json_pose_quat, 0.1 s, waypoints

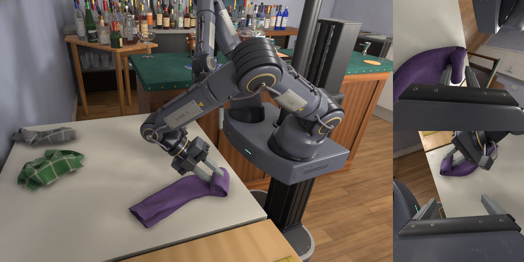R 334 -9 888, 25 62 -75, 93 -37 0, 110. L 380 177 822, -65 42 -63, -53 34 78, 32. Base. Camera 685 681 1301, -37 -79 -49, -91 40 4
{"right": {"position": [0.334, -0.009, 0.888], "rotation": [0.199, -0.774, -0.524, -0.295], "gripper": 0.110}, "left": {"position": [0.380, 0.177, 0.822], "rotation": [0.206, 0.432, -0.793, -0.377], "gripper": 0.032}, "base": [0.000, 0.000, 0.000]}

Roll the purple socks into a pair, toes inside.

{"left": {"position": [0.383, 0.173, 0.826], "rotation": [0.203, 0.433, -0.794, -0.374]}}
